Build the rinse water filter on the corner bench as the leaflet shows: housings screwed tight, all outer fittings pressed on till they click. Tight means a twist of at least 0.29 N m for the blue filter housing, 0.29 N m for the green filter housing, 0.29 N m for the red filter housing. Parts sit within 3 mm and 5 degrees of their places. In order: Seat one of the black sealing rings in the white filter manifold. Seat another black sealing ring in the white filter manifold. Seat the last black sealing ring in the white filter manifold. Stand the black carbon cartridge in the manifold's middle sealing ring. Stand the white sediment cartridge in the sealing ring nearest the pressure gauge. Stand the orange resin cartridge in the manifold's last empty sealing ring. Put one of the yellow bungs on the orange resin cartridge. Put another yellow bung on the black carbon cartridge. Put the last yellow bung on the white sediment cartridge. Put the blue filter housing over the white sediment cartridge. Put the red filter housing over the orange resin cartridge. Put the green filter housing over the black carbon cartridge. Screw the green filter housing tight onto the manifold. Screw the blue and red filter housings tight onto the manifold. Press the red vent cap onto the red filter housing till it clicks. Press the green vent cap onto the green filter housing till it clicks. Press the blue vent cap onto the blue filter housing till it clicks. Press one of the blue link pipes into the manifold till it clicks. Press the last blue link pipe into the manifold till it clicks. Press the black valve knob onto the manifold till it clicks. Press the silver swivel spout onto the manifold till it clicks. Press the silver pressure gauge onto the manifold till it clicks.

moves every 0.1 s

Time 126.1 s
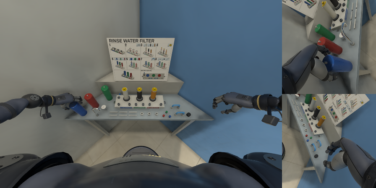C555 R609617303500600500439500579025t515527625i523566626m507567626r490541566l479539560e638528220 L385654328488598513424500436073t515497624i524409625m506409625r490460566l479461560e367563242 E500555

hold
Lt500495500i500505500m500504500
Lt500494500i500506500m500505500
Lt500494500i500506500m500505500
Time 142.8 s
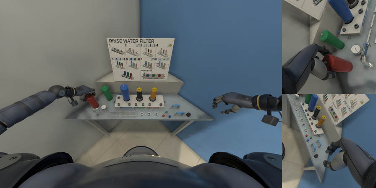C555 R609618303500600500439500579025t515527625i523566626m507567626r490541566l479539560e638528220 L406654345486598512436500424056t515489624i524417626m506419625r490460566l479460560e372579253 E500555

Lt500496500i500505500m500505500
Lt500501500i500505500m500501500
Li500505500
Lt500492499i499503499m500504499l500500499
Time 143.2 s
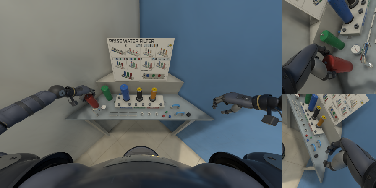C555 R609618303500600500439500579025t515527625i523566626m507567626r490541566l479539560e638528220 L406654345486598512436500423054t515490624i524422626m506421625r490460566l479460560e372579252 E500555

Lt501482498i499505499m500508498r500500497l500500497
Lt502475497i499508499m500510498
L500496500i499510499r500500497
L500492500t501477496i499512498m500512497r500500497l501499498
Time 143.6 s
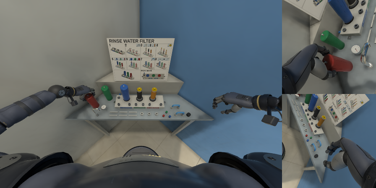C555 R609618303500600500439500579025t515527625i523566626m507567626r490541566l479539560e638528220 L406653345486598512436500424050t515486624i524421625m506421625r490460563l479460557e372578252 E500555

L500490500t501478496l501499498
L501492500r500500497l501499498
L501495500r500500497l500500498
hold
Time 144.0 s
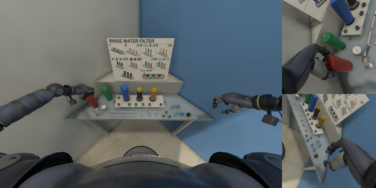C555 R609618303500600500439500579025t515527625i523566626m507567626r490541566l479539560e638528220 L406650345486598512436500423050t515487624i524421625m506422625r490460559l479459554e371577252 E500555

Lr500499498l500500498
hold
L500498500
L500489500r499499499l500499498
L500476500
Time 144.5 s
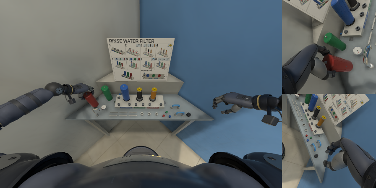C555 R609618303500600500439500579025t515527625i523566626m507567626r490541566l479539560e638528219 L406647345486598512436500424050t515487624i524421625m506422625r490459557l478459552e371576252 E500555

L500462499
L500451500i499511499r500499499
L500444500
L500442500
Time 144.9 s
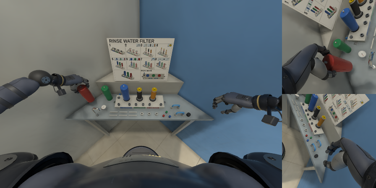C555 R609618303500600500439500579025t515527625i523566626m507567626r490541566l479539560e638528220 L406625346486598512436500423050t515487624i524421625m507422625r490458556l478458551e369568249 E500555

L500441500
L502442500
L513448501
L526457503
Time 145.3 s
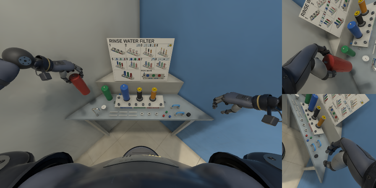C555 R609618303500600500439500579025t515527625i523566626m507567626r490541566l479539560e638528220 L410601346487598512436500424050t515487624i524421625m507422625r490458556l478458551e368564250 E500555

L542474505
L554490507e512516534
L559498507
L559499507
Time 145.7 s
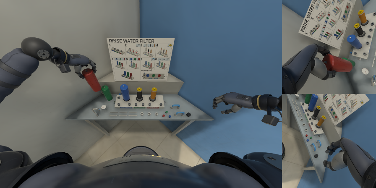C555 R609618303500600500439500579025t515527625i523566626m507567626r490541566l479539560e638528219 L433597348486598511436500423050t515487624i524421625m507422625r490458556l478458551e373570264 E500555

L558500506
L558500505
L558501505
L558501506
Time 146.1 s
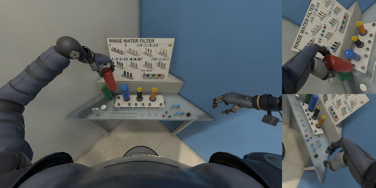C555 R609617303500600500439500579025t515527625i523566626m507567626r490541566l479539560e638528220 L459597351486598511436500423050t515487624i524421625m507422625r490458556l478458551e386578283 E500555

L558502507
L558502506e540505535
L558502506e543502533
L558502505e545502530
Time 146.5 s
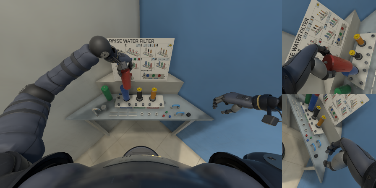C555 R609618303500600500439500579025t515527625i523566626m507567626r490541566l479539560e638528220 L485598354486598511436500423050t515487624i524421625m507422625r490458556l478458551e404580299 E500555

L558503505e547502526
L558503506501500499500e549501522
L558504506e549501518
L557504506e550499515
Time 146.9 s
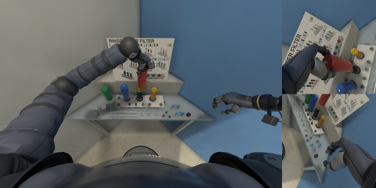C555 R609618303500600500439500579025t515527625i523566626m507567626r490541566l479539560e638528219 L510600357487598511436500423050t515487624i524421625m507422625r490458556l478458551e426581310 E500555

L555505505e549496512
L551505505
L536508504
L520511502
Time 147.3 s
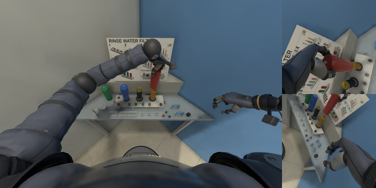C555 R609618303500600500439500579025t515527625i523566626m507567626r490541566l479539560e638528219 L528602359486598512436500423050t515487624i524421625m507422625r490458556l478458551e445579313 E500555

L507508501
hold
hold
hold
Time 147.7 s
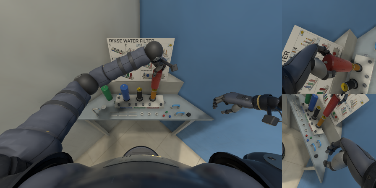C555 R609617303500600500439500579025t515527625i523566626m507567626r490541566l479539560e638528219 L531605359487598512436501423050t515487624i524421625m507422625r490458556l478458551e447580313 E500555

L501505498
L501511498499500499500
L499518499
L498522500
